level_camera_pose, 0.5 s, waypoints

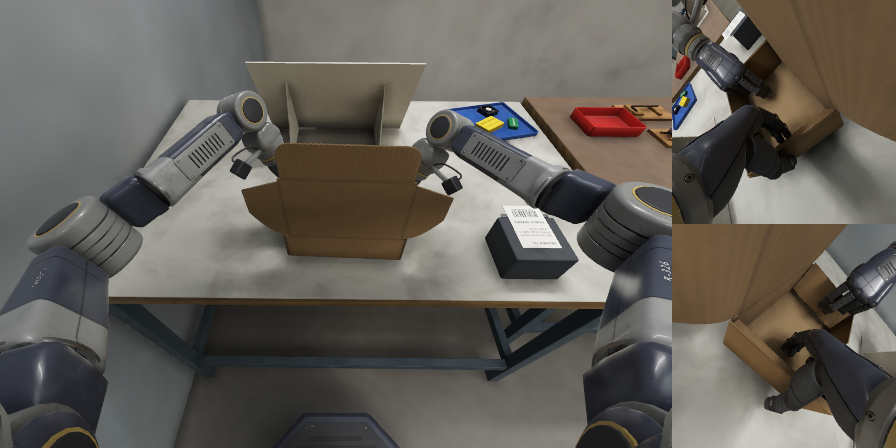R 123 524 451, 10 99 1, -99 10 -13, 78, tips 15 -1 124, 24 94 125, 6 91 125, -10 41 65, -22 40 59. L -89 494 459, -15 99 2, -98 -15 13, 27, tips 15 -26 124, 23 -69 126, 6 -68 126, -10 -40 66, -22 -39 60. Base. Head 0 50. Camera 1326, 0 77 64, 100 0 0
R531631363510599501401510487078t500500500i500500500m500500500r500500500l500500500 L478624365485599502402485513027t500500500i500500500m500500500r500500500l500500500 B500500500 E500500

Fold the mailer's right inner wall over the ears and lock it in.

R531631363511599501402511487079t500501500m501504501r500500501 L477624364483599502402483513026i500502500
